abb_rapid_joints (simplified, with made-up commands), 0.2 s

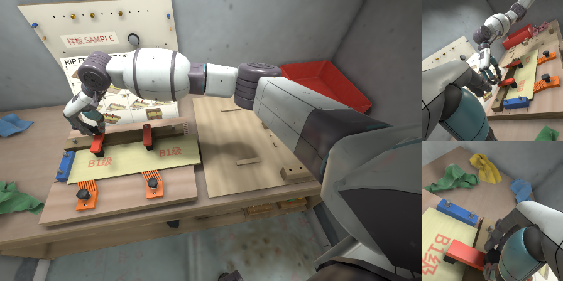R joints 83 20 -75 86 70 -58 -3, 728 147 131, 0 0 -100, 43 90 0, 21, tips 20 37 152, 34 77 154, 9 81 154. L joints 84 77 -74 79 144 -74 -87, 635 512 242, 9 -34 -94, -22 91 -35, 119, tips 21 14 152, 30 -130 154, 6 -130 154. Torso joints 528. Base. Head -27 54. Camera 143 -33 654, 53 -27 -81, -46 -89 0
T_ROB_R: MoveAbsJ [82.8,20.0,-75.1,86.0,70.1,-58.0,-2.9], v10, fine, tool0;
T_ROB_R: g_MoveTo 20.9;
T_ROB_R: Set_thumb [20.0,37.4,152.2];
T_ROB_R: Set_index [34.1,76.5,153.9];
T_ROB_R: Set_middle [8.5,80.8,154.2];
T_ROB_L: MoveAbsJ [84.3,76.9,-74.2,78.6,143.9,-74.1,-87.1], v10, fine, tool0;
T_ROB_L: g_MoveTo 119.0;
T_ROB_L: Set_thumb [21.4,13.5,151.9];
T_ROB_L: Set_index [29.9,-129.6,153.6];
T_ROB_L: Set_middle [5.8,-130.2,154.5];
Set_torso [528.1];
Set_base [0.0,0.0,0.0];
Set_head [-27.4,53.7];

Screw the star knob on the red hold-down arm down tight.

T_ROB_R: MoveAbsJ [82.9,19.9,-75.1,85.7,70.7,-58.1,-3.6], v10, fine, tool0;
T_ROB_R: g_MoveTo 6.1;
T_ROB_R: Set_thumb [27.5,61.4,143.9];
T_ROB_R: Set_index [31.6,66.8,150.7];
T_ROB_R: Set_middle [8.2,66.5,148.8];
T_ROB_L: Set_middle [5.8,-130.1,154.5];
Set_head [-27.3,53.7];
